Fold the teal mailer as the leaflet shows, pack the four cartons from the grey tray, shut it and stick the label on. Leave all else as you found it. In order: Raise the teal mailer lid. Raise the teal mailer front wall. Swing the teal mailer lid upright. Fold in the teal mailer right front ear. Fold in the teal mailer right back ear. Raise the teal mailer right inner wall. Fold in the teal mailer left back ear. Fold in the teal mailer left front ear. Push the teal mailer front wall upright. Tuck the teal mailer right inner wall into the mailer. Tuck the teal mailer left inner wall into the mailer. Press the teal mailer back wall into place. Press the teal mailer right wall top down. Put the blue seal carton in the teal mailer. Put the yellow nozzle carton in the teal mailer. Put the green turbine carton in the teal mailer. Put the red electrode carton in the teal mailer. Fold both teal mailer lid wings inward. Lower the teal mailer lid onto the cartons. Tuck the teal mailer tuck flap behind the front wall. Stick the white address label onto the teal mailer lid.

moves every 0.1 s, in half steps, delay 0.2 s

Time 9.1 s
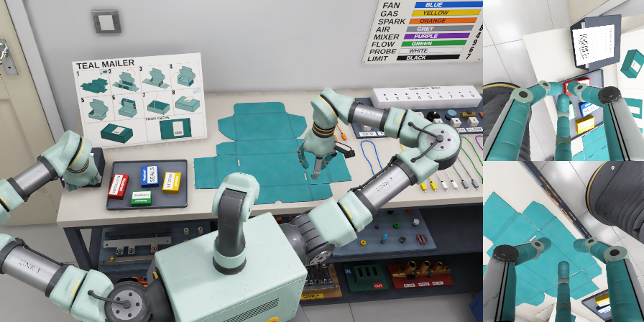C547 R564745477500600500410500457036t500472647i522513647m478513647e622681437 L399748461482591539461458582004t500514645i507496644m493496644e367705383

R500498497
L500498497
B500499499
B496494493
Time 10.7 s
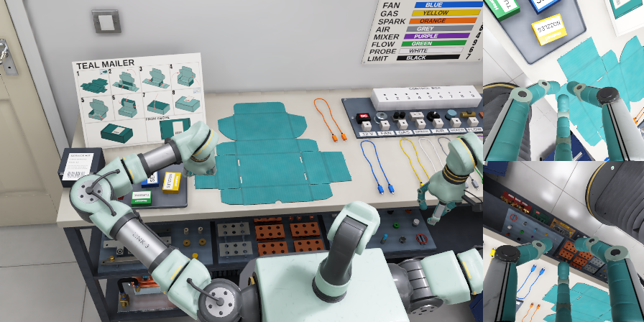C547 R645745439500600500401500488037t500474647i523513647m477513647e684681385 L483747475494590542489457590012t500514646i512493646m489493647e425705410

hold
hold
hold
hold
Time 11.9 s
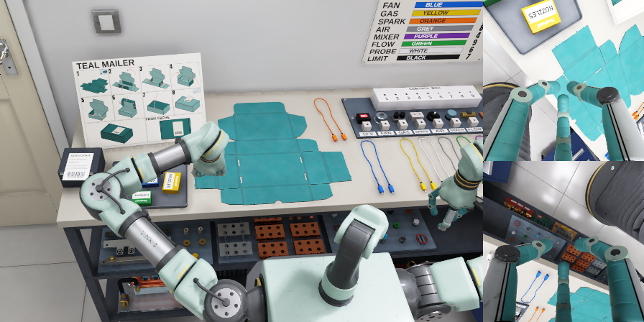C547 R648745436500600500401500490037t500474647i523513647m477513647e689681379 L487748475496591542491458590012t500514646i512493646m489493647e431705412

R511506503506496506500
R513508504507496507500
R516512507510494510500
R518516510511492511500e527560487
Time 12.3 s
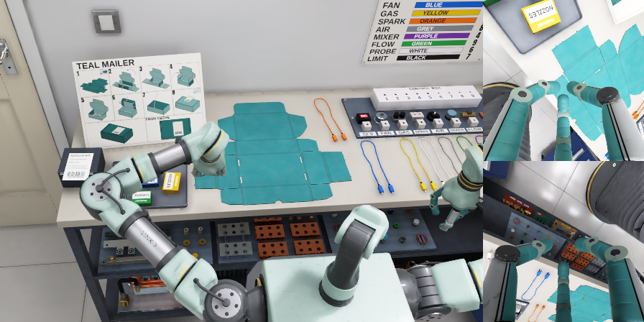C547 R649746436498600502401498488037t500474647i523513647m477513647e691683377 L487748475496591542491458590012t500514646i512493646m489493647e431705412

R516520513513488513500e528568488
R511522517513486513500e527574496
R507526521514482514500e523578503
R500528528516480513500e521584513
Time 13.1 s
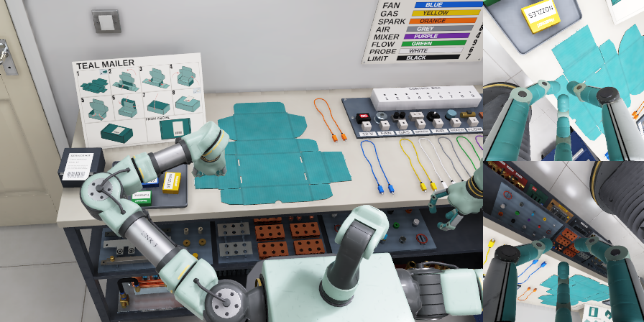C547 R652754444481597515405486470037t500474647i523513647m477513647e699706375 L487748475496591542491458590012t500514646i512493646m489493647e431705412

R450522560523460505500e495588571
R440516564523458503500e487578585 Le500500500
R431510567523454500500e478564596
R420506567524452496500e470548602
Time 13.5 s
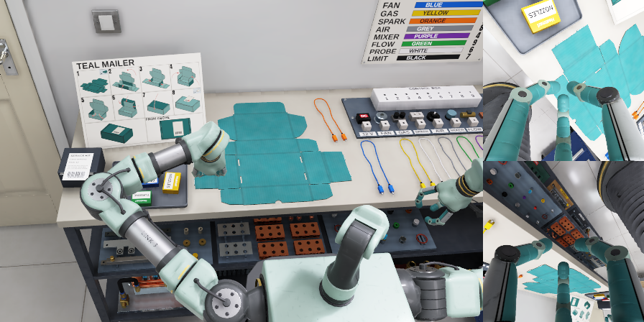C547 R646759454472594521415486450037t500474647i523513647m477513647e700720383 L487748475496591542491458590012t500514646i512493646m489493647e431705412

R411502564523450491500e464534605
R407500560521450487500e456518611
R407494555521448481500e450506611
R409490550521448479500e447492605
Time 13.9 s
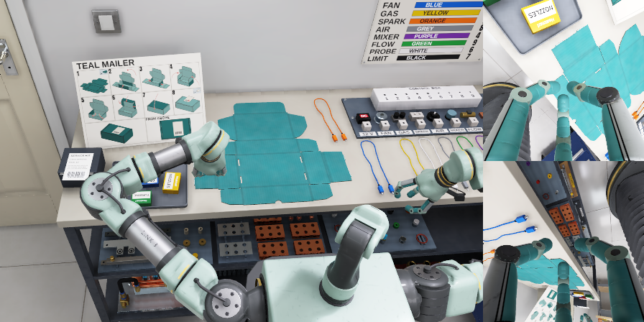C547 R633761465468591525432496427037t500474647i523513647m477513647e696730399 L487748475496591542491458590012t500514646i512493646m489493647e431705412

R411482547522450474500e444476600
R417476545522454472500e443460592
R424474540521456470500e440452584 Le500502503
R432470535521460470500e443448573
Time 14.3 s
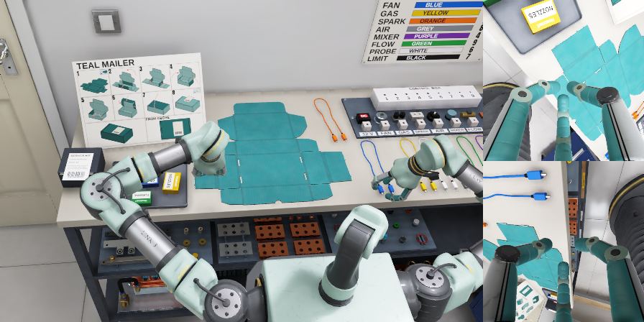C547 R618759474472592526457513411037t500474647i523513647m477513647e687729416 L487748475496591542491458590012t500514646i512493646m489493647e431705412

R441468532520464469500e441444566
R448468527520466469500e447442554
R456468524518470470500e450444546
R465468522518474473500e454446536
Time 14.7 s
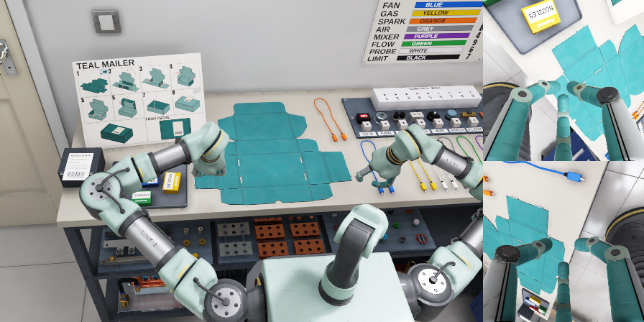C547 R607755481482593532482528406037t500474647i523513647m477513647e678720429 L487748475496591542491458590012t500514646i512493646m489493647e431705412

R472472517515480476500e462452527
R479474513513484479500
R483478509511488483500
R489484506507490487500
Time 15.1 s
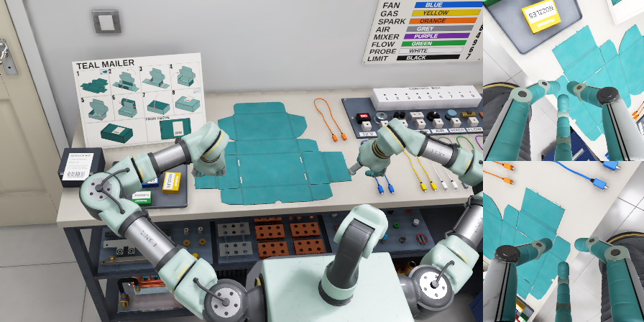C547 R601751485491592538501539408037t500474647i523513647m477513647e670711435 L487748475496591542491458590012t500514646i512493646m489493647e431705412

R494490503504494493500
R499494501
R500496500501500499500
hold
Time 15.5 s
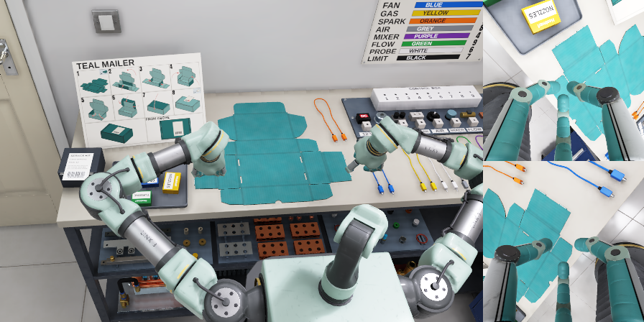C547 R600748487495591541509542410037t500474647i523513647m477513647e667707437 L487748475496591542491458590012t500514646i512493646m489493647e431705412

hold
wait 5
R493512547 L495514545
R487528596 L491532595
R480544637 L487548633
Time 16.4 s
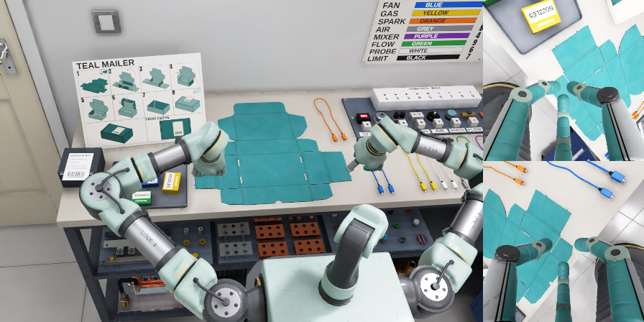C547 R600748487496591542509542410037t500474647i523513647m477513647e666706438 L487748475496591542491458590012t500514646i512493646m489493647e431705412

R479550650 L487552647
R479548650 L486552646
R479544647503498500500 L486550643
R477544646 L487550642
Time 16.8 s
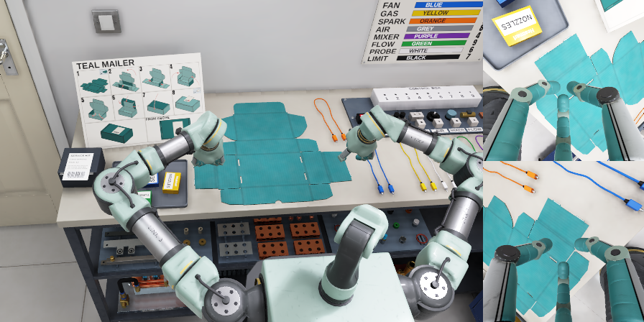C547 R597754506496591541509541409037t500474647i523513647m477513647e658710444 L485754494496591542491458590012t500514646i512493646m489493647e437709420

R479546642 L487552636
R483556620 L488560617
R487564591 L491568589
R492570554 L495570554
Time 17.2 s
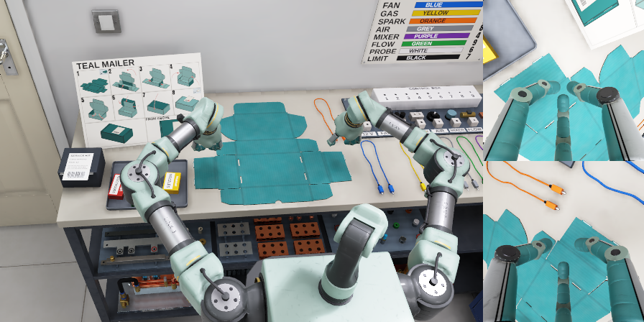C547 R593762530496591541510541409037t500474647i523513647m477513647e642716453 L483763518496591541491459590012t500514646i512493646m489493647e450715432

R496568527504500501500 L499568524
R500566508 L501566507
R500562500 L500562500
R500544497 L501544499
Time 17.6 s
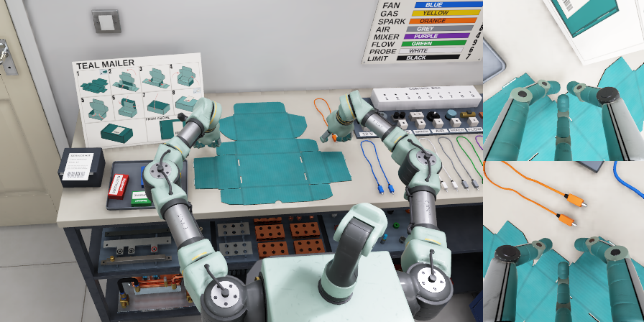C547 R592774543496591541510541410037t500474647i523513647m477513647e630723457 L482775530496591542491458590012t500514646i512493646m489493647e460722438

hold
R500504497 L500506497
R500500497 Lm498499501
L500504497i500498501
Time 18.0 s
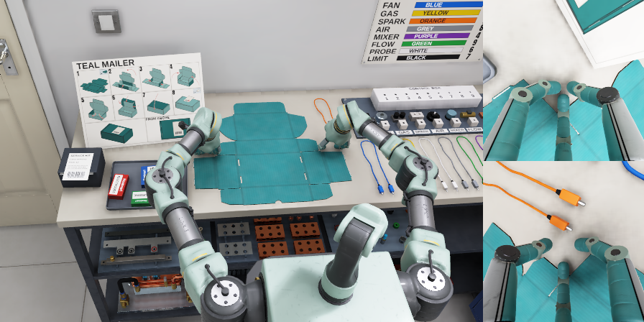C547 R592783543495591542510542410037t500474647i523513647m477513647e630728457 L482783531496591542491457590011t500514646i512494646m489494646e460727439

hold
Lm498498501
Li501497501m498497501
R501500496 L501502496i501496502m498497502
R501500493i501501500m499501500 L501502493m497497502
R501500490 L503500491
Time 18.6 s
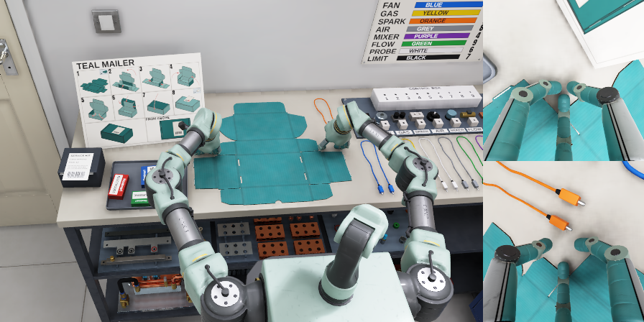C547 R592783543495590542510543410036t500474647i523513646m477513646e630728457 L481783531496590543491457590010t500514646i511495646m489494646e460728439

R504500487 L504500487i502495502m497496502
R504500482i501502501 L504500482
R505500474m499502501 L504500473
R504502459i501503501 L505500458i502495502m497496502
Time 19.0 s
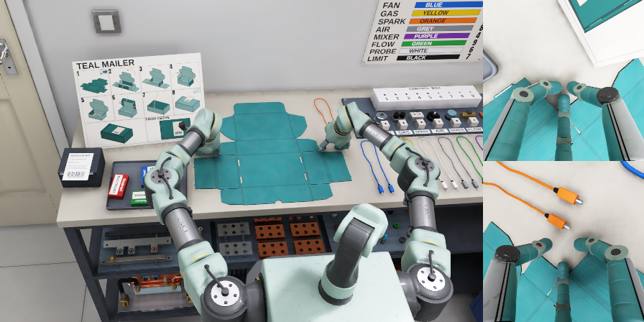C547 R592783542495590542510543410036t500474647i523512646m477512646e631728457 L482783530496590543491457590010t500514646i511495646m488494646e459727438

R505502443m499503501 L507500442i503495502m498495502
R506502433 L505500429
R508502429 L506500425
R508502432i501504501 L506502428497498500500
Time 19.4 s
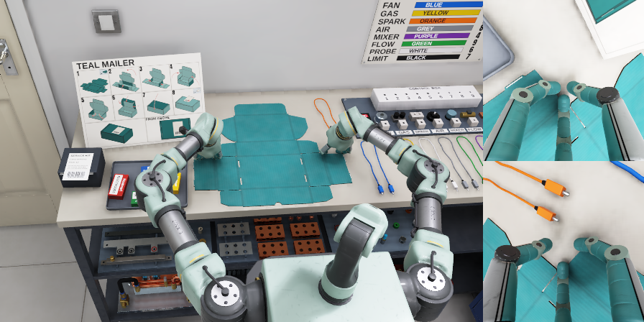C547 R593783536495590543510543410036t500474647i523512646m477512646e637728455 L483783523496590543491457590012t500514646i512493647m487493647e454727435

R506502436m499504501 L505502432
R505502446 L504502445
R505502458i501504501 L504502456m499497501
R504502473i502504501m498504501 L503502472
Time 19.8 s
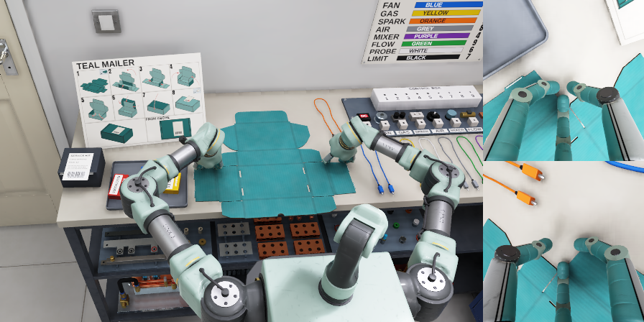C547 R593783526495590543510543410036t500474647i522512646m478512646e646728452 L484782512495590543490457590013t500514646i512492647m487492647e446726430

Li502497501
hold
Ri502505502m498504502 Lm499498500
Li501498500
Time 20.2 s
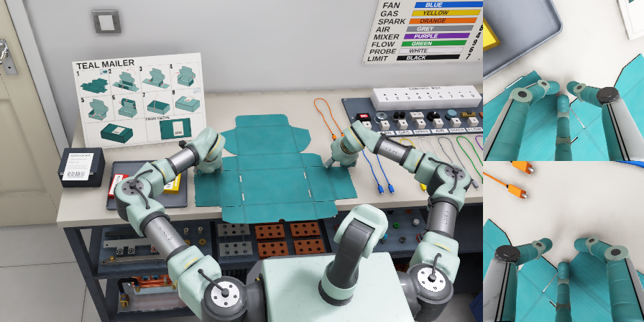C547 R594783522495590543509543410036t500474647i523513646m478513646e650728450 L484782508495590542490457590013t500514646i513492647m488492647e443726428

hold
R500500503t500492500i510509501m490509501 L500498503
R499494513t500483500i520515500m480515500 L497492514i501498501
R497466525499498501500t500476500i530520498m469520498 L502464510500498497500
R496422535500498506500t500474500i538523495m462523495 L510420490501494493500i500500501m500500501
R492398540503496520500i530517495m468519494 L529402456503484480500i499502500m501502500
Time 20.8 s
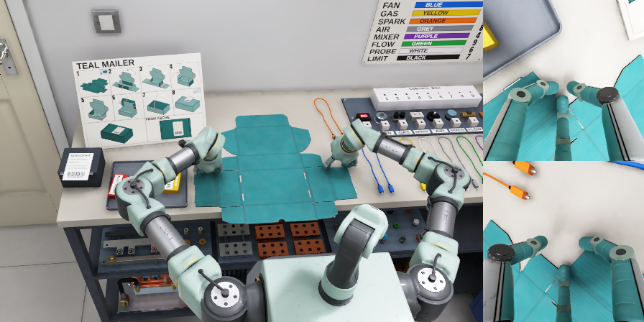C547 R594782523495590543510543410059t500462647i532520647m469520647e649727451 L484782509495591542490458590015t500514646i513491647m487491647e444726428

R488404538509496537500i507502500m487506498 L553422426505468463500
R486434537509494551500i494494502m505495502 L573458409504456450500i499502499m501502499
R485458538512492559500i490492503m512491504 L583486404501448442500
R485470541512492562500i493495502 L587498406499448438500
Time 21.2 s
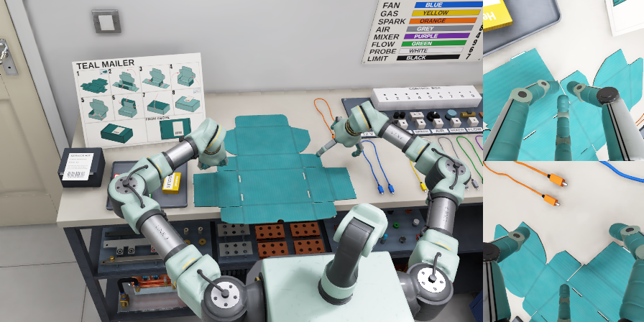C547 R592768530483588544506545411121t500441647i561537644m436539643e648723451 L489769502503590544474458587013t500514646i513492647m487492647e441721426

R486474540512492562500 L587504406497448435500
R485474538512492562500 L588504404494448435500
R483474537512492562500 L587502403491448435500
R483474537513492564500m501499500 L587502403488450435500
